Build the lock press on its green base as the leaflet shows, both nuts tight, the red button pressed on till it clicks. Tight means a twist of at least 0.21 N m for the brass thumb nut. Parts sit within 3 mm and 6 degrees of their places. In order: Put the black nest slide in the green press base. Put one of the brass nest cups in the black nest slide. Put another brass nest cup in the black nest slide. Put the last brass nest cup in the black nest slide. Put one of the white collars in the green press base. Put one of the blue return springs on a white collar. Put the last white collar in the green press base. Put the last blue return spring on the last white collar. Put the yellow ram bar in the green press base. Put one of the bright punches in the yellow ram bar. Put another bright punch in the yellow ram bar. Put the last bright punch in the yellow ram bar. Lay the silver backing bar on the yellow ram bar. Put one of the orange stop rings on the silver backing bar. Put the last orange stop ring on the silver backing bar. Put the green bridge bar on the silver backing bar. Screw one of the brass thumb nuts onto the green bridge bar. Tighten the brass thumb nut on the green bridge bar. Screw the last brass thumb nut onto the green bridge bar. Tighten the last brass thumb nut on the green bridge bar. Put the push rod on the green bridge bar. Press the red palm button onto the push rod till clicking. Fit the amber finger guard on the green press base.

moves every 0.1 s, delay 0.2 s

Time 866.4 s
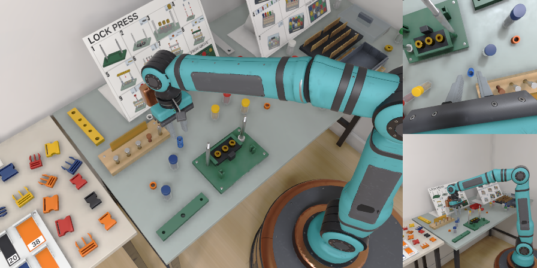C557 R485718390515598484425500434031

hold
R501499499
R501499499500500500500
R501500499
R501504499
R501510499
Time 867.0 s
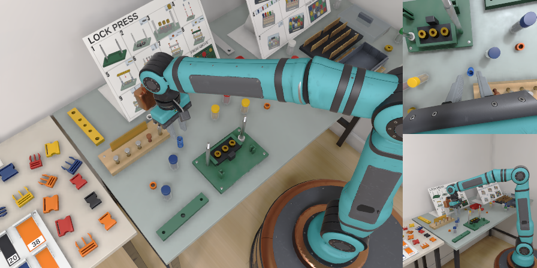C557 R485719390515598486433500426031

R502517499
R502519499
R501517499
R501512500
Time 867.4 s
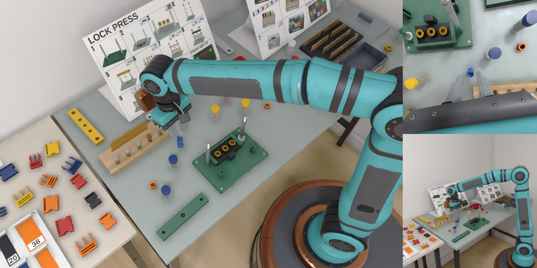C557 R485721390516598486433500426031

R501508500
R501504500
hold
hold
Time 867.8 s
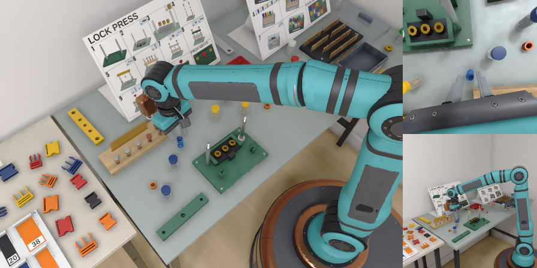C557 R485726390516598486433500426031

R501499500500500500469
hold
hold
hold
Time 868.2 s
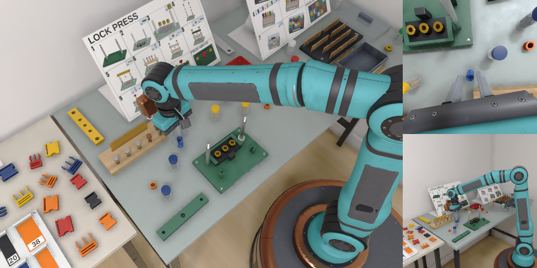C557 R485727390516598486433500426022

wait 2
R501493499
R502485499500498500500
R509471500500493500500
R518460501500487500500
R531453502500479500500
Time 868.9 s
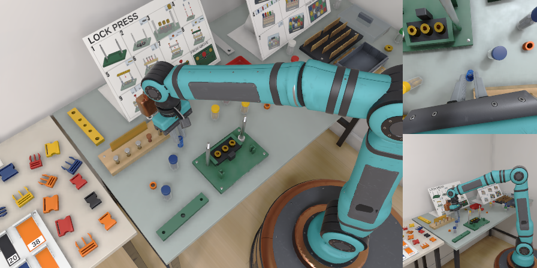C557 R485726390516598486433500426018

R541449503500474500500
R549451504500470500500
R553453504500467500500
R555456505500466500500
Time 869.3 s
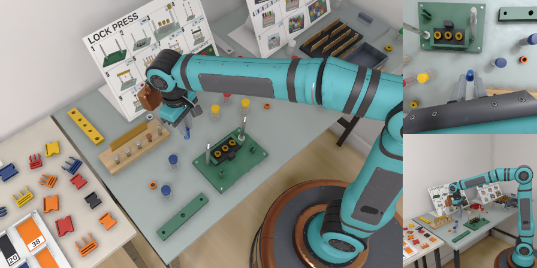C557 R492713390518598489448500415018

R557457505500465499500
R558459505500466499500
R558461504501468499500
R557466504500472499500
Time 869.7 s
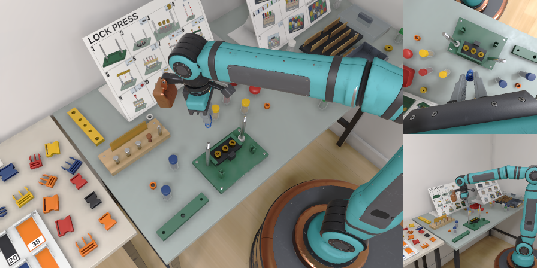C557 R509699391520598496481500402018

R553473503500477499500
R541485503500483499500
R528496502500489500500
R515502501500494500500
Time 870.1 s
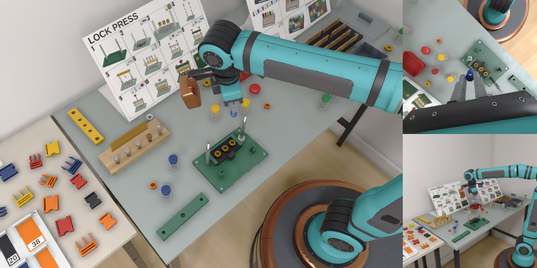C557 R526688393520598503514500401018

hold
hold
hold
hold
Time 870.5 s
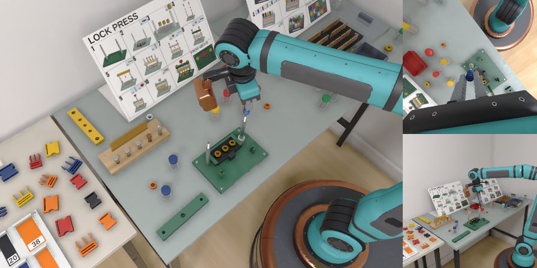C557 R533687393520598504524500403018

R500503500
R499507500
R499511500
R500512500
R501514499501500499500
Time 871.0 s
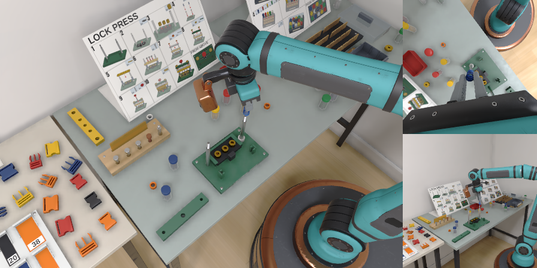C557 R533688393520598505524500403018

R501515499
R501517499
R501518500
R501518500
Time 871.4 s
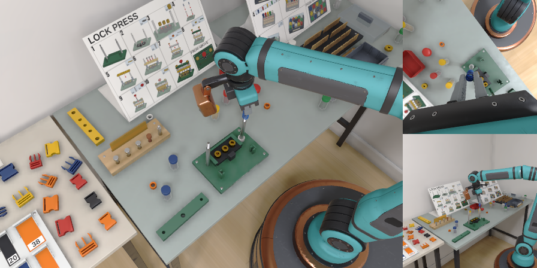C557 R533692393521598505524500403018

R501518500
R501521499
R501526499
R500529499
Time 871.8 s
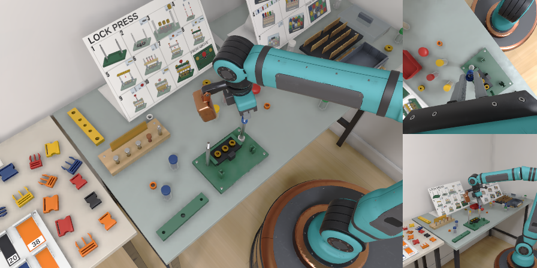C557 R533699393521598505524500403018

R500531500
R500532500
R501532500
R501530499
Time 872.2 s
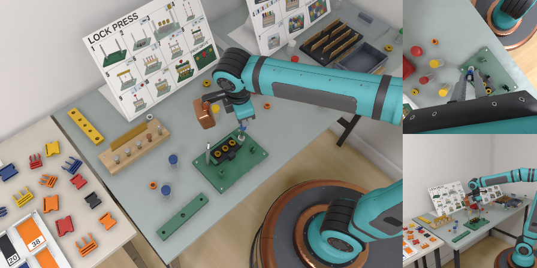C557 R533708393521598505524500403018

R501527499
R501519499
R501513500
hold
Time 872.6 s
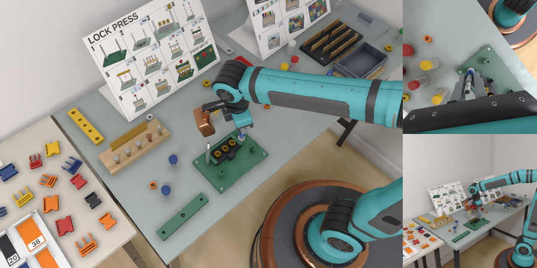C557 R533718393521598505524500403018

hold
hold
hold
R500500499500500500510
R500500499500500500509
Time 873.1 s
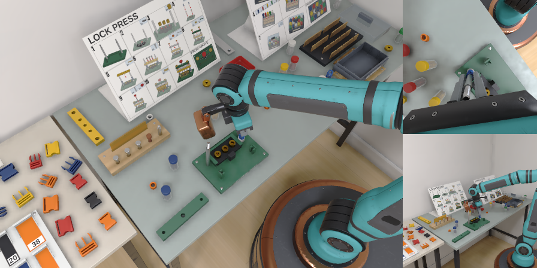C557 R533720393521598505524500403018

hold
hold
R501497500
R501492500
R501484500
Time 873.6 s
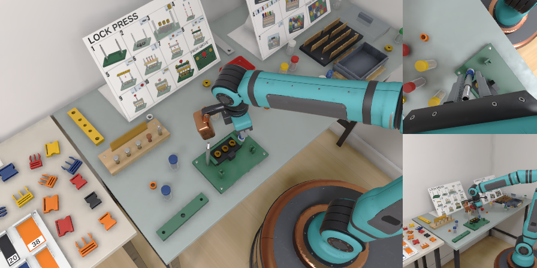C557 R533721393521598505524500403027

R501472500
R501462499
R501455499
R500452500500499500500
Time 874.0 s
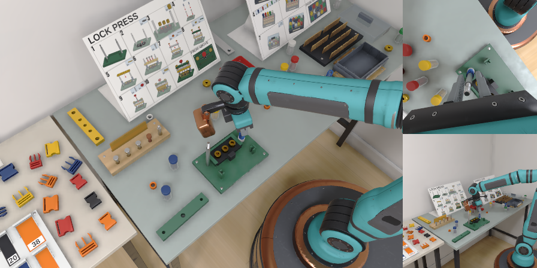C557 R533718393521598505524500403027

R497454501500496500500
R490459503500491499500
R474473508500482499500
R457489513501473498506
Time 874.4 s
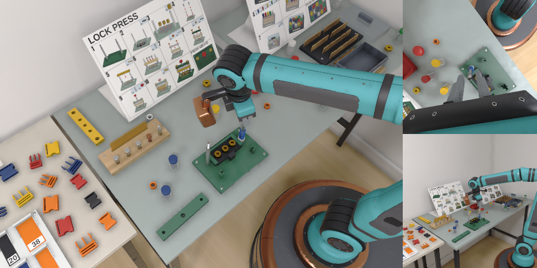C557 R533703393521598505525500403027

R444506518501464498500
R438517520502457498500
R437523519502452498500
R438527519503450498500
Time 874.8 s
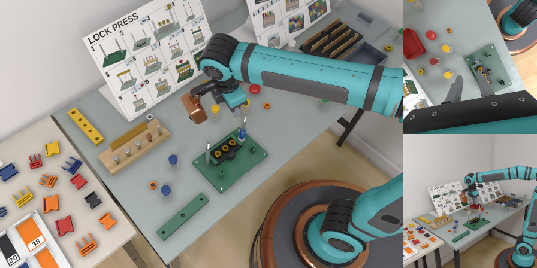C557 R525697396521597510543500410033

R439528518503449498500
R440528518503448499500
R440528517503448500500
R439528517503448500500
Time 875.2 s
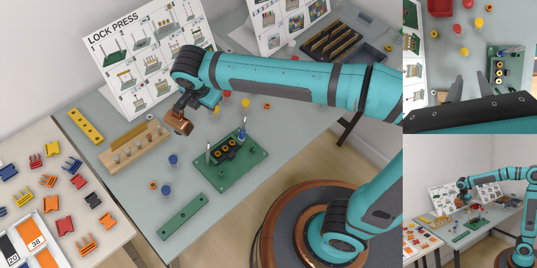C557 R502705403514596522585500447033

R437529518503449501500
R436530518503450501500
R437530517503454502500
R441528515503460502500
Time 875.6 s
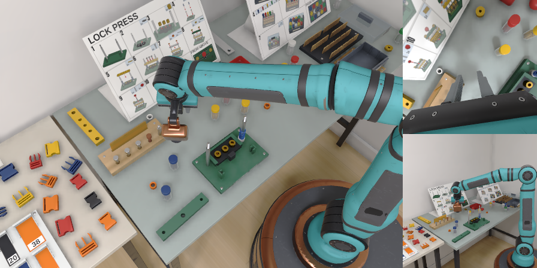C557 R483714409501596529600499500033

R452522512502470502500
R465515509502480502500
R480508506501489501500
hold
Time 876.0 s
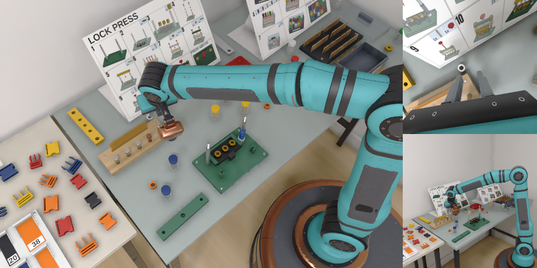C557 R464724414486595528590499545033

hold
hold
hold
R502502500500498501500
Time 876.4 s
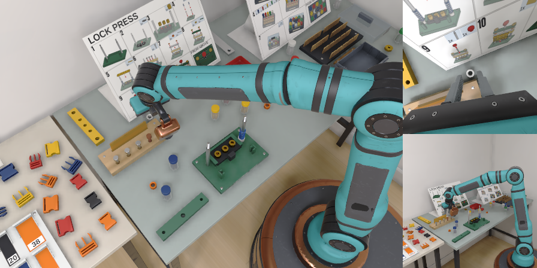C557 R459726415483595528585500553033

R502507500500496501500
R503514500501494501500
R503520500501494500500
R502520500
R501517500
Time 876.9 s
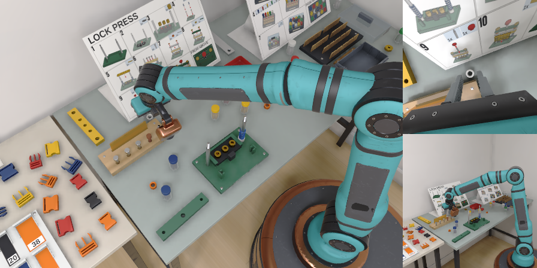C557 R459728415481594527583500556033

R501511500
R501506499
R501502499
hold
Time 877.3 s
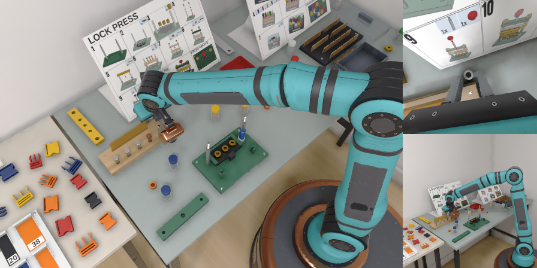C557 R460734415481594527581500559033

hold
R501499500500500501467
hold
hold
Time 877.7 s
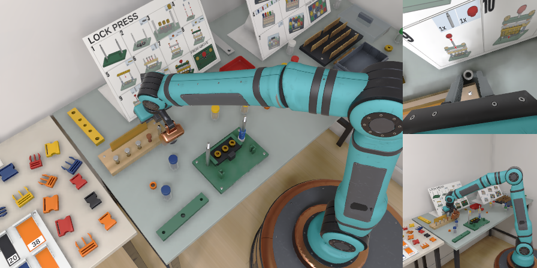C557 R460735415481594527581500559033

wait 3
R501492500
R502484499500502500500
R506469496500507500500
R511456490500513500500
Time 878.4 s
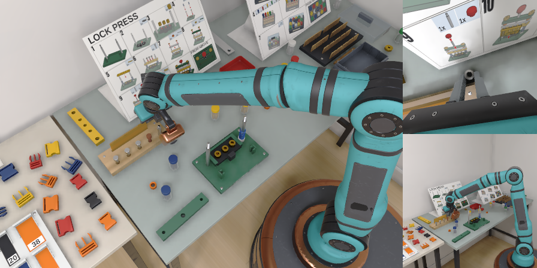C557 R460735415480594527581500559020

R520448482500520500500
R529447473500525500500
R536451466500529500500
R541456461500532500500
